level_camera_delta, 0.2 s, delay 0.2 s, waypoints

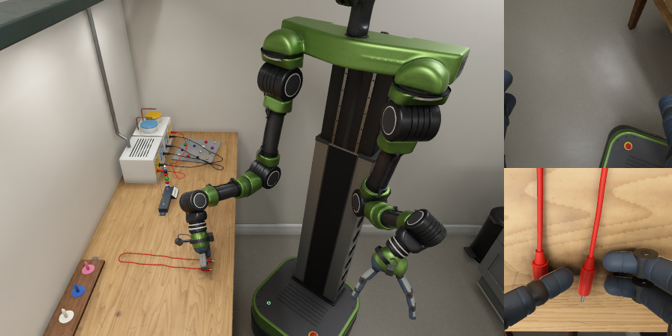R -138 960 776, 12 99 1, -14 0 99, 23, tips 0 -20 129, 12 20 130, -12 20 130. L 377 808 524, -11 85 -52, -88 16 44, 126, tips 0 75 145, 12 -74 147, -12 -74 147. Base. Camera 961, 2 58 82, 100 -3 0

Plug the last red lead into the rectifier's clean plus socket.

R500504501500500501501t500499501i500500500m500500500 L499500500 B500500501
